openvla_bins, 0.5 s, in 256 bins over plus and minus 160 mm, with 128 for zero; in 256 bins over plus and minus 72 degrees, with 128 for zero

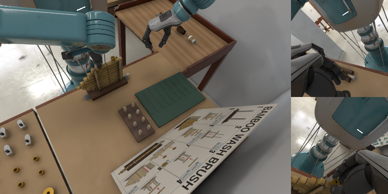R -166 -120 571, -9 54 83, -32 -81 49, 11, tips 15 34 124, 23 61 125, 7 58 124. L 39 -200 616, -9 54 84, 99 -5 14, 24, tips 15 -28 124, 24 -66 125, 6 -66 125. Base. Camera 586, 9 -54 -84

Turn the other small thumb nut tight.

127 129 128 118 182 212 0 128 129 128 128 127 128 128 128 128 128 128 128 128 128 128 63 128 128 128 128 128 128 128 128 128 128 128 128
